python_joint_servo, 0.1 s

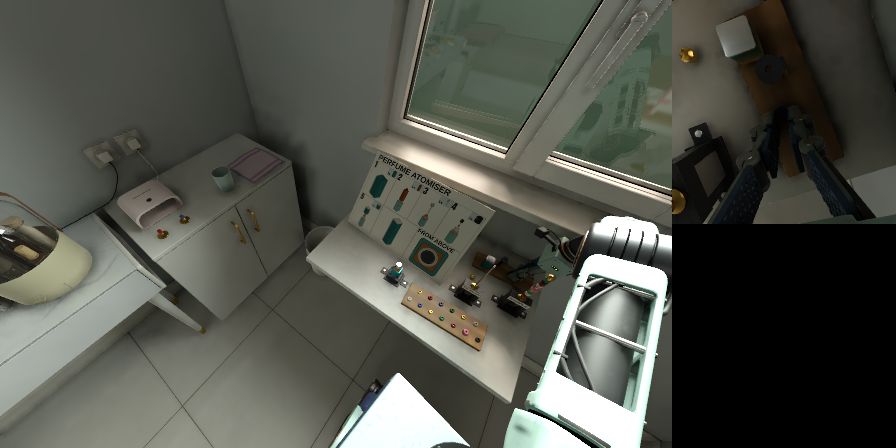R joints -9 77 -22 53 43 59 65, 681 53 42, -1 24 -97, 100 5 0, 12. Torso joints 388. Base. Camera -28 190 798, 43 45 -78, 72 -69 0
arm.servo_j([-0.151, 1.343, -0.390, 0.924, 0.744, 1.032, 1.136])
arm.gripper.move(0.012)
torso.move(0.388)
base.move(0.000, 0.000, 0.000)

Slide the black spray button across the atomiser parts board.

arm.servo_j([-0.141, 1.358, -0.387, 0.894, 0.733, 1.050, 1.111])
arm.gripper.move(0.000)
